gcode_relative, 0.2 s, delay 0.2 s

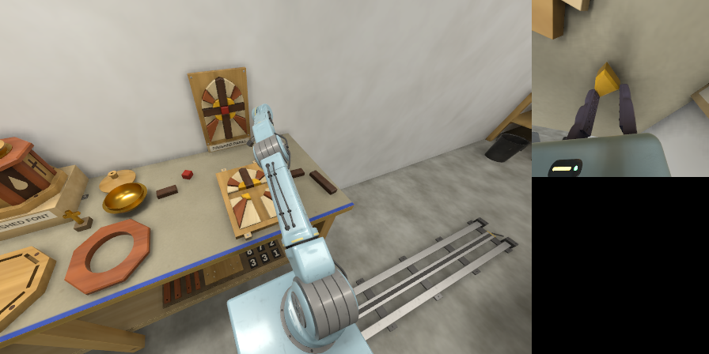R 761 -137 867, 0 0 -100, 77 63 0, 31. Base. Head -22 45. Camera 15 154 1456, 66 -27 -71, -38 -92 0

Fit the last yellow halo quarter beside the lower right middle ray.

G91 G1 X-1.8 Y0.8 Z8.5 A0.0 B0.0 C0.0 S26.9
